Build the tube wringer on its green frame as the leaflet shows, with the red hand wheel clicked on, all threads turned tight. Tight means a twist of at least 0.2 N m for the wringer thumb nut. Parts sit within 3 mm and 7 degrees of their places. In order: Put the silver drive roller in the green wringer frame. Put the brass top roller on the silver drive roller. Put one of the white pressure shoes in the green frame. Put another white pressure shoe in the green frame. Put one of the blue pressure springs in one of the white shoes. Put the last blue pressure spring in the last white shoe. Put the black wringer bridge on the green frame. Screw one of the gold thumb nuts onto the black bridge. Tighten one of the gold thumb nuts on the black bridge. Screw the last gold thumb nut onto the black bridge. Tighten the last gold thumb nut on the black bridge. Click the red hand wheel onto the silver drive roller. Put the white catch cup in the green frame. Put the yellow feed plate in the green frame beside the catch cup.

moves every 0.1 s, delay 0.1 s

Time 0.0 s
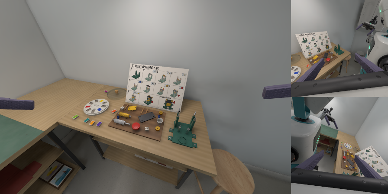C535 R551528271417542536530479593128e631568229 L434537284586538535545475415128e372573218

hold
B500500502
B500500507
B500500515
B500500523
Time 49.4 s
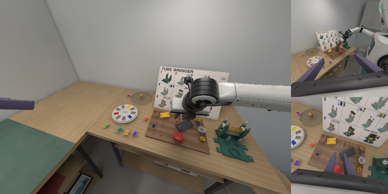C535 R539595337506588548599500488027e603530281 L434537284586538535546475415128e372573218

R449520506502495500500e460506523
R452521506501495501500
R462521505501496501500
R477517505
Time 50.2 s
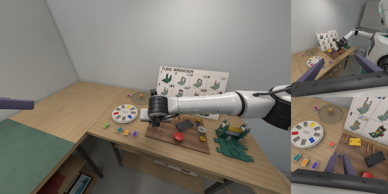C535 R513609341502587550600500496027e583536291 L434537284586538535545475415128e372573218

hold
R500504501
R501511503500499500500
R501516504
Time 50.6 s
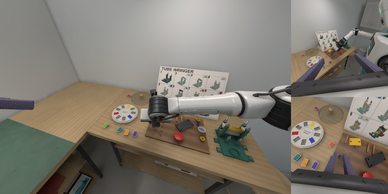C535 R513610341502587550600500496027e583537291 L434537284586538535545475415128e372573218

R500517504
R499513503
R500506502
hold
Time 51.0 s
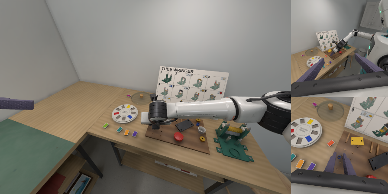C535 R513616343502587550600500496027e583540291 L434537284586538535545475415128e372573218

hold
R500500500500500500473
hold
hold
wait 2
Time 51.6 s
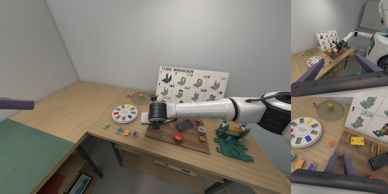C535 R513616343502587550600500496018e583540291 L434537284586538535545475415128e372573218

hold
hold
hold
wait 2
R502492499
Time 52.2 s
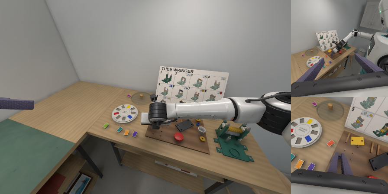C535 R513616343502587550600500496013e583540291 L434537284586538535545475415128e372573218

R506483499
R520479497500501500500
R535478495500503499500
R544479493500504500500e537485483
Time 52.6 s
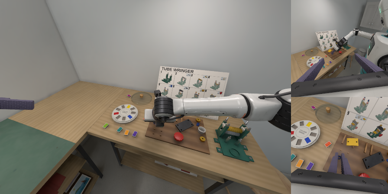C535 R521608342503586551600500495013e591536288 L434537284586538535545475415128e372573218

R547480492499504500500e539484479
R549482492499503499500
R549483492499503499500
R549483492500504500500
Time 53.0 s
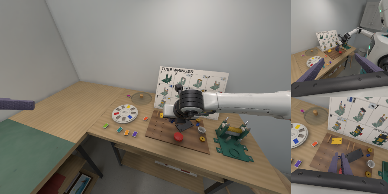C535 R543600338505586550599500490013e608531277 L434537284586538535545475415128e372574218

R550484492500504500500
R550485492500504499500e531494466
R550486492500504499500e529496464
R550486492500504500500e527500462
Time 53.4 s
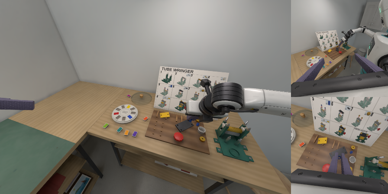C535 R564593335508586550599500484013e623529261 L434537284586538535545475415128e372574218

R551487492499504500500e524500461
R551488492499504500500
R550489492500504499500
R551491492500504499500
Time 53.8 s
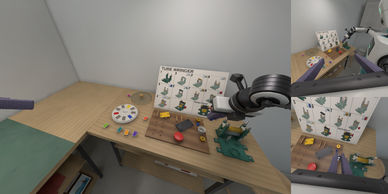C535 R587587331510586549598500479013e632530244 L434537284586538535545475415128e372573218

R552492492500504500500
R552495492500503500500
R551498492500503499500
R549504492500504499500
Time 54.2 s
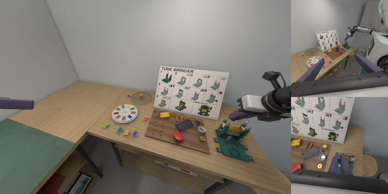C535 R609585327513586549597500474013e637534229 L434537284586538535545475415128e372573218

R543511493500504500500
R529516495
R514517497
R505512499
